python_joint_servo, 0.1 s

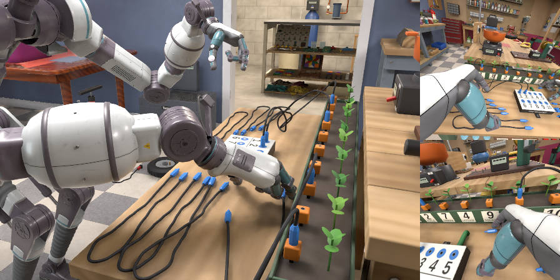R joints 98 45 -65 84 73 -41 53, 930 -154 20, 2 65 -76, 100 -8 -4, 72, tips 22 -5 153, 21 120 155, 9 54 92. L joints 60 44 4 126 59 -87 60, 695 285 198, 17 -62 -77, -96 -27 0, 50, tips 21 -10 153, 22 -106 155, 9 -54 92. Torso joints 284. Base. Camera 1085 -856 409, -35 86 -37, 93 37 0
right.servo_j([1.712, 0.785, -1.138, 1.471, 1.278, -0.724, 0.926])
right.gripper.move(0.072)
right.move_thumb(0.022, -0.005, 0.153)
right.move_index(0.021, 0.120, 0.155)
right.move_middle(0.009, 0.054, 0.092)
left.servo_j([1.045, 0.765, 0.076, 2.196, 1.031, -1.516, 1.042])
left.gripper.move(0.050)
left.move_thumb(0.021, -0.010, 0.153)
left.move_index(0.022, -0.106, 0.155)
left.move_middle(0.009, -0.054, 0.092)
torso.move(0.284)
base.move(0.000, 0.000, 0.000)

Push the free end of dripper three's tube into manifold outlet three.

right.servo_j([1.705, 0.797, -1.126, 1.458, 1.380, -0.732, 0.792])
right.gripper.move(0.071)
right.move_thumb(0.022, -0.004, 0.153)
right.move_index(0.021, 0.119, 0.155)
right.move_middle(0.009, 0.055, 0.092)
left.servo_j([1.045, 0.764, 0.075, 2.196, 1.030, -1.516, 1.043])
left.move_thumb(0.022, -0.010, 0.153)
left.move_middle(0.009, -0.055, 0.092)
